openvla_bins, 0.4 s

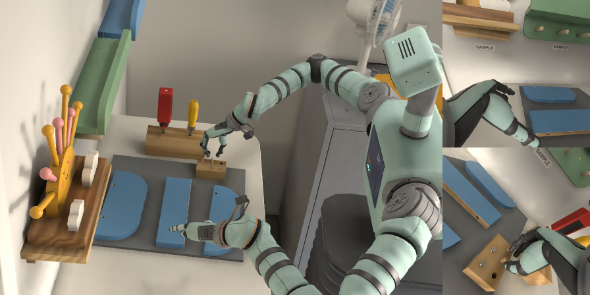R -25 17 1888, -11 82 57, -99 -13 0, 17, tips 12 24 105, 20 54 105, 6 54 105. L -72 197 1507, -24 8 97, 97 -5 25, 61, tips 13 11 103, 13 -89 104, 5 -36 62. Base. Camera 1174, 11 -81 -57

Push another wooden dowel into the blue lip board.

126 141 135 128 130 130 54 128 128 128 128 128 128 128 128 128 128 128 128 128 128 128 193 128 128 128 128 128 128 128 128 128 128 128 128
